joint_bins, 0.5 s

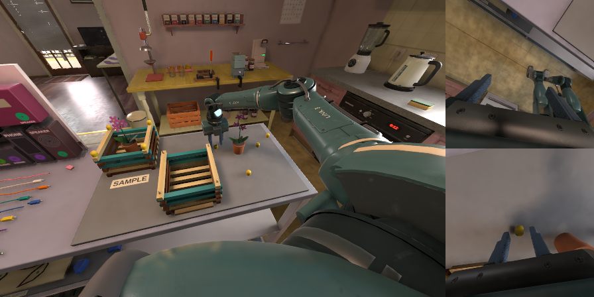R joints 90 35 -112 61 -79 71 37, 582 -299 44, 0 0 -100, -24 -97 0, 40. L joints 140 92 -130 132 -84 99 -139, 297 358 190, -1 0 -100, -1 -100 0, 110. Torso joints 431. Base. Head -31 43. Camera 100 -43 515, 62 -38 -68, -52 -85 0

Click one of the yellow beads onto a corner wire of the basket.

122 126 128 123 127 123 126 92 128 128 128 128 128 128 128 255 128 128 128 128 128 128
